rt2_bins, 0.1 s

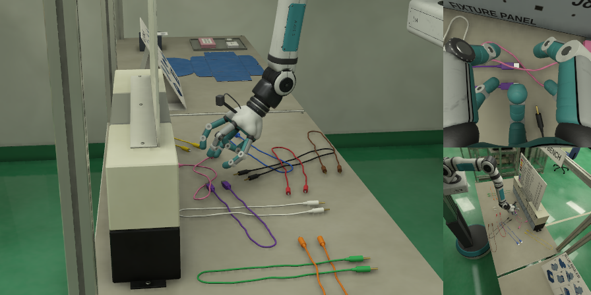R 611 -176 83, 63 14 -76, -48 -70 -52, 66, tips 0 -49 146, 46 -15 147, 31 43 147, 13 -17 93, -35 -11 146. Base. Camera 814 1445 716, -12 -93 -35, -99 13 0

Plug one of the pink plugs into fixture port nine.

0 128 128 128 128 128 128 170 128 130 130 131 126 130 130 131 130 128 128 128 127 127 129 128 128 128
